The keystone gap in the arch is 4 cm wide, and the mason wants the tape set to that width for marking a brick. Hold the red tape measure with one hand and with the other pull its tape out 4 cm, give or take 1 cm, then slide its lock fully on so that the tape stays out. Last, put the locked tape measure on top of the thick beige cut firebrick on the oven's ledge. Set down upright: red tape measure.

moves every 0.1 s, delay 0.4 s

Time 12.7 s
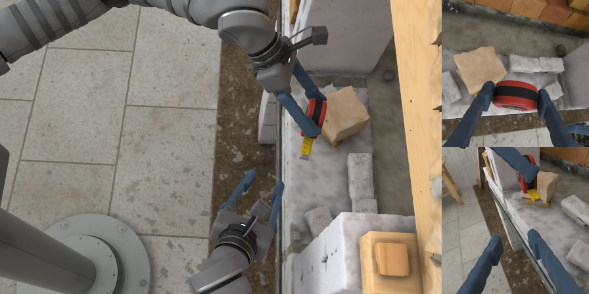C567 R523707319534549580592500460042e454709209 L552697352559574469478478405068e448677418

L517501511500493499500
hold
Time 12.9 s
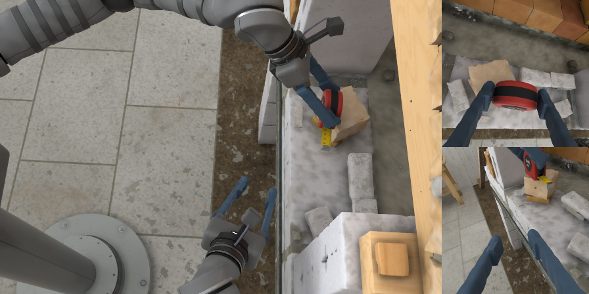C567 R520707317535549580592500460042e452710205 L560697357563574476489477403068e451676414

hold
hold
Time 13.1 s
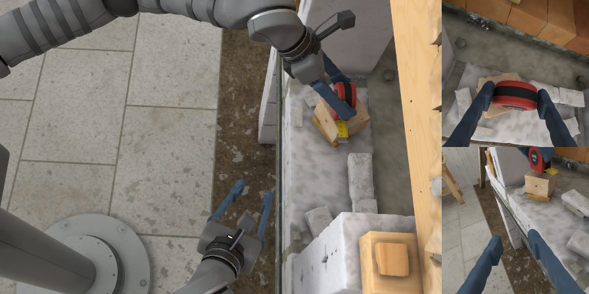C567 R519707315535549580592500460042e451711203 L566697361565574481497477403068e453675410

L500500501
hold
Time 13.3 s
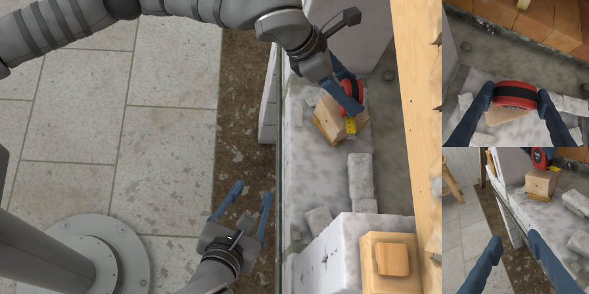C567 R518707315534549580592500461042e450711203 L570698363566574484502477403068e454675408

hold
L500502500
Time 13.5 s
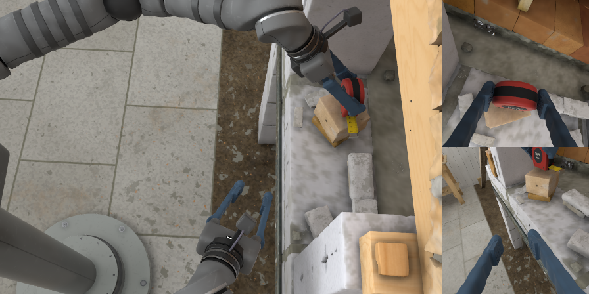C567 R518707315534549580592500461042e450711203 L570698363566573485502477403068e454675407

L500505500
L500508500
L499510501
L499509500
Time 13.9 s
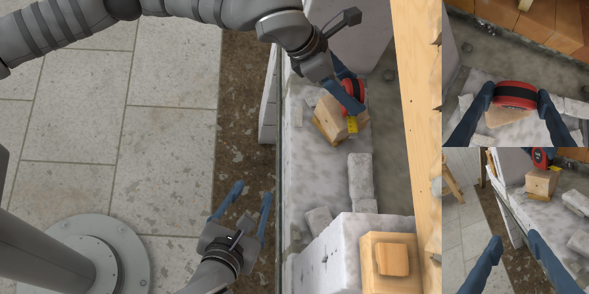C567 R518707315534549580592500461042e450711203 L570698364566573485502477403068e454675407

L500506500
hold
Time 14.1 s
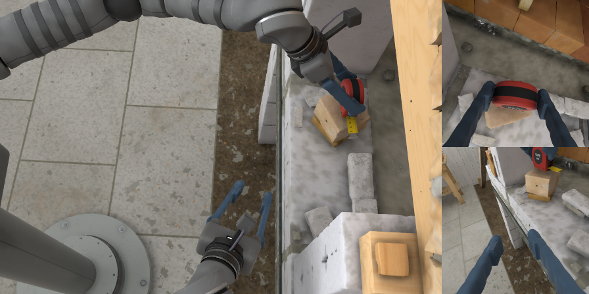C567 R518707315534549580592500461042e450711203 L570699364566573485502477403068e454675407

hold
L500502500500500500524
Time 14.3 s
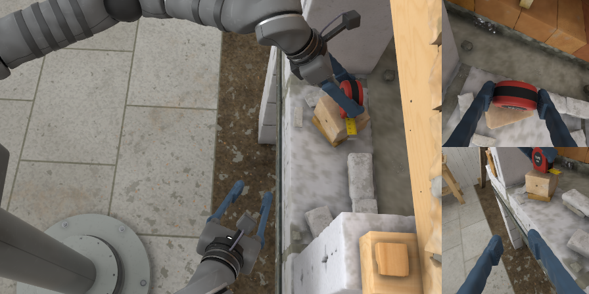C567 R518707315534549580592500461042e450711203 L570700364566573485502477403068e454676408

hold
hold
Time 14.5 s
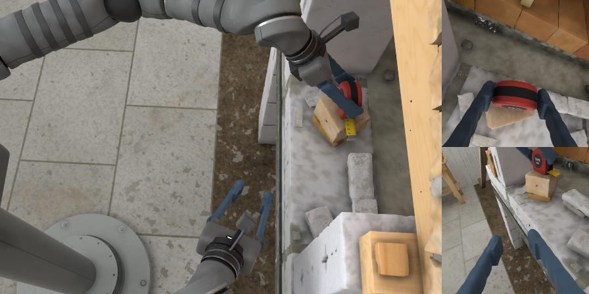C567 R518707315534549580592500461042e450711203 L570701364566573485502477403068e454677408

hold
L499499500
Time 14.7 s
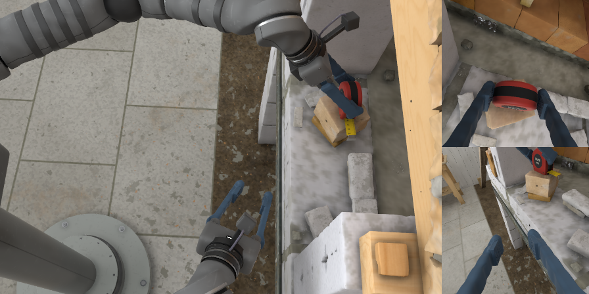C567 R518707315534549580592500461042e450711203 L570701364566573484502477403068e454677408

L497496500
L493491501
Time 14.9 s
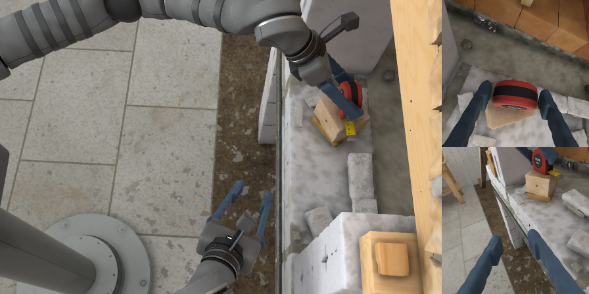C567 R518707315534549580592500461042e450711203 L570702364566573484502477403088e454677408

L485482503
L476476504
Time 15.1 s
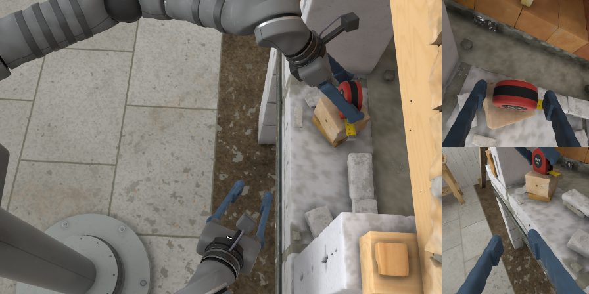C567 R518707315534549580592500461042e450711203 L570702364566573484502477403092e454677408

L464474505
L454478505
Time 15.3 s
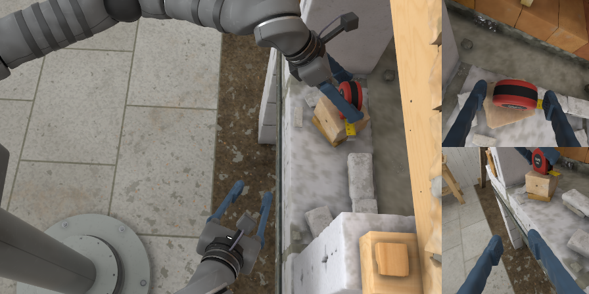C567 R518707315534549580592500461042e450711203 L569701364566573484502477403092e454677408

L446485505
L444490504
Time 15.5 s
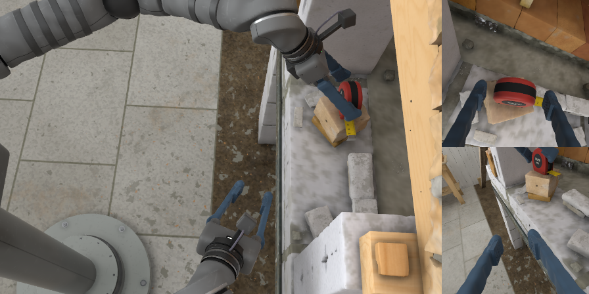C567 R518707315534549580592500461042e450711203 L567699364566573485502477403092e453676410

L451495503
L463498502500500501500
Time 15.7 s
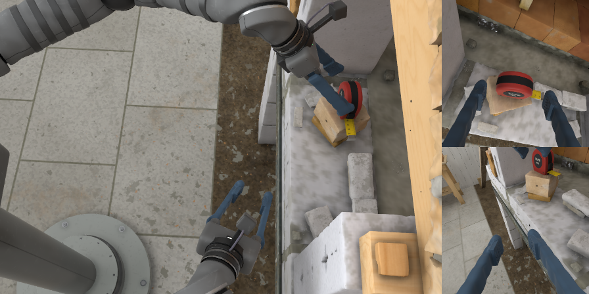C567 R518707315534549580592500461042e450711203 L562694365567573485503477403092e451674413

L478500501
L489500500
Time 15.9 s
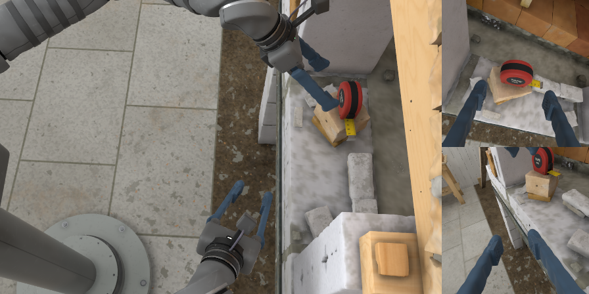C567 R518707315534549580592500461042e450711203 L553692366567573485503477403092e447673419

hold
hold
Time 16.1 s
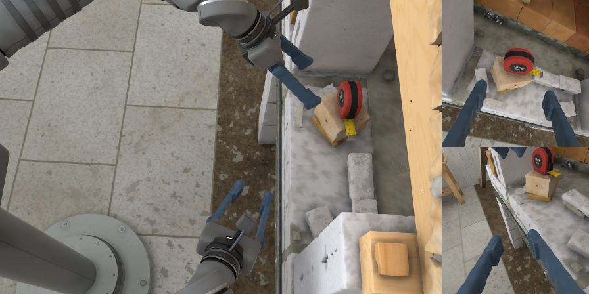C567 R518707315534549580592500461042e450711203 L545691366567573485503477403092e442673425

hold
hold
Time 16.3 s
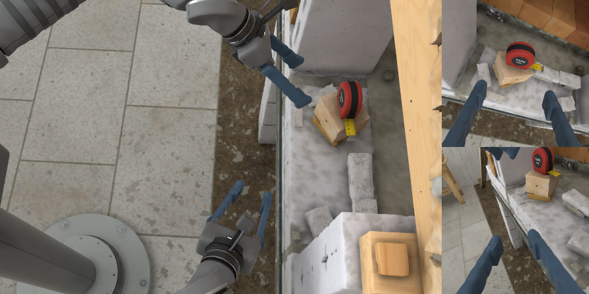C567 R518707315534549580592500461042e450711203 L542691367567573485503477403092e440673428

hold
hold
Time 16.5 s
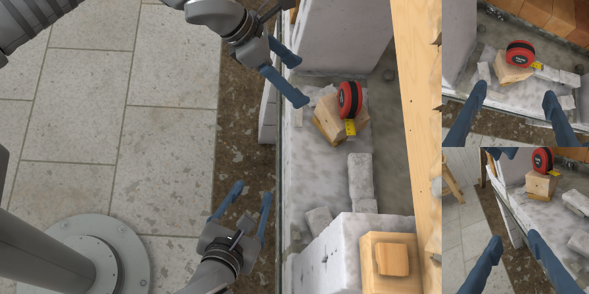C567 R518707315534549580592500461042e450711203 L541691366567573485503477403092e439673428

hold
hold
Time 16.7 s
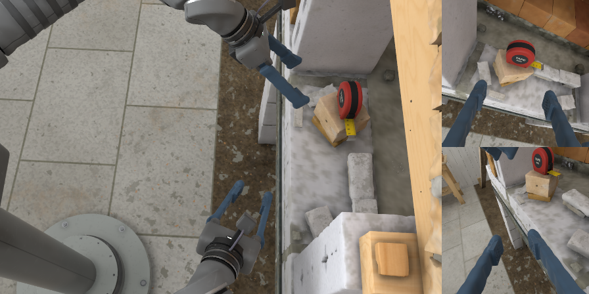C567 R518707315534549580592500461042e450711203 L541691366566573485503477403092e439673428

hold
hold
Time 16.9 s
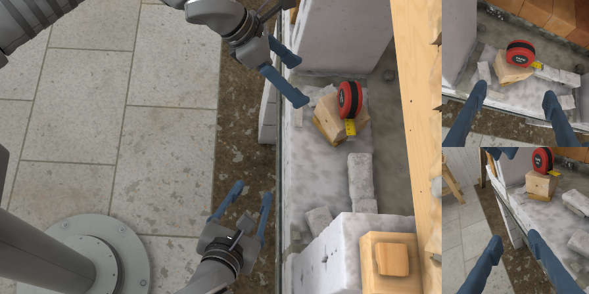C567 R518707315534549580592500461042e450711203 L541691366566573485503477403092e439673428

hold
hold
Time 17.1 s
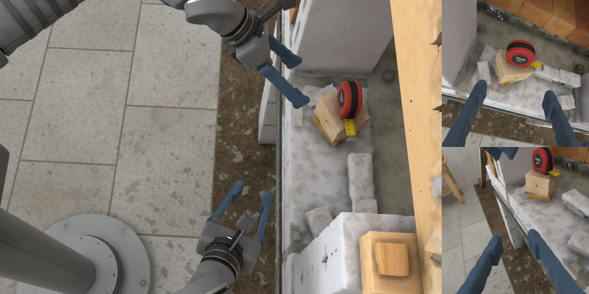C567 R518707315534549580592500461042e450711203 L541691366566573485503477403092e439673428

done
